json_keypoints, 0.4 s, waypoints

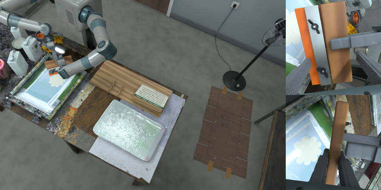R 436 174 189, 32 55 -77, 39 66 64, 22. L 419 217 198, -39 -66 -64, -32 -56 77, 110. Base. Camera 908 1150 1579, -42 -20 -88, -59 80 11
{"right": {"points": [397.1, 107.5, 280.6, 427.8, 160.1, 175.2, 444.2, 187.7, 202.0]}, "left": {"points": [465.8, 295.7, 275.0, 397.9, 180.4, 247.7, 439.6, 252.9, 148.0]}, "base": [0.0, 0.0, 0.000]}

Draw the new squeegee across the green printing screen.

{"right": {"points": [412.8, 113.9, 281.6, 450.1, 167.7, 180.5, 459.5, 180.4, 192.8]}, "left": {"points": [455.4, 379.8, 309.9, 387.9, 264.3, 282.7, 429.4, 336.9, 183.0]}, "base": [0.0, -0.1, 0.000]}
